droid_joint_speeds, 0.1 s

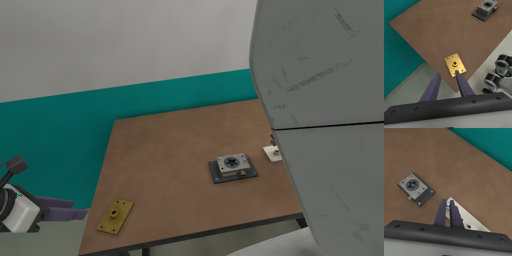R joints 47 43 -23 109 -119 99 8, 542 -252 111, 44 23 -87, 48 -88 0, 11. L joints 10 67 17 107 89 -95 153, 440 406 117, 36 -35 -86, -69 -72 0, 46. Torso joints 255. Base. Camera 76 136 586, 78 -15 -61, -24 -97 -8

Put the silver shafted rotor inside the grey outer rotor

[0.02, -0.02, -0.02, 0.01, -0.03, 0.02, 0.06, 1.00, 0.00, 0.00, -0.01, 0.00, 0.00, 0.00, 0.00, 0.64, 0.000, 0.000, 0.000, 0.00]
